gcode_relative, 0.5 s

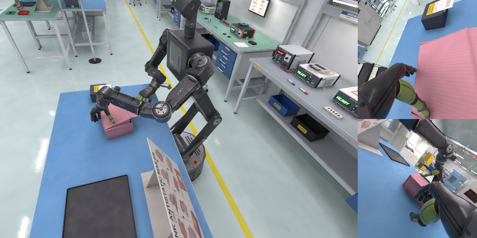R 313 29 73, 35 20 -91, 79 45 41, 40, tips 15 19 124, 21 74 126, 4 75 125, -12 75 122, -27 77 109. L 561 86 88, -13 16 -98, -63 75 21, 96, tips 13 15 121, 21 -106 124, 4 -106 125, -13 -106 122, -28 -103 103. Base. Camera 556 962 855, -35 -65 -67, -91 41 8

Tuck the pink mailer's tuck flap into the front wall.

T1 G91 G1 X18.0 Y0.5 Z-0.5 A0.0 B0.0 C0.0 S39.7
T2 G91 G1 X0.2 Y-2.4 Z5.8 A4.4 B4.0 C0.3 S96.0
T2 M100 (thumb) 2.0 -3.0 1.9
